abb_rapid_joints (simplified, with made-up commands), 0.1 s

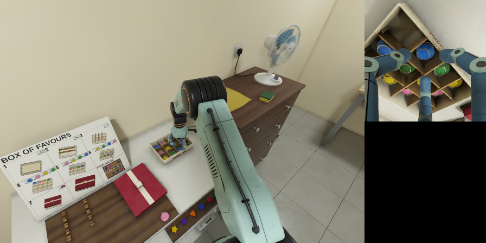R joints 21 53 79 2 44 -132, 553 -215 59, 0 0 -100, -34 94 0, 46, tips 0 -31 147, 26 16 147, -27 15 147. Torso joints 318. Base. Camera 36 159 779, 61 -46 -65, -60 -80 0
MoveAbsJ [20.7,53.4,79.2,1.7,43.5,-131.9], v10, fine, tool0;
g_MoveTo 45.5;
Set_thumb [0.0,-31.0,147.1];
Set_index [26.2,15.7,146.7];
Set_middle [-26.6,15.4,146.8];
Set_torso [318.1];
Set_base [0.0,0.0,0.0];

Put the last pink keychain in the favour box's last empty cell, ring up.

MoveAbsJ [20.7,53.2,79.3,1.7,43.7,-131.9], v10, fine, tool0;
Set_thumb [0.0,-31.2,147.1];
Set_index [26.4,16.1,146.8];
Set_middle [-26.4,15.3,146.7];
Set_base [-0.2,0.2,0.0];
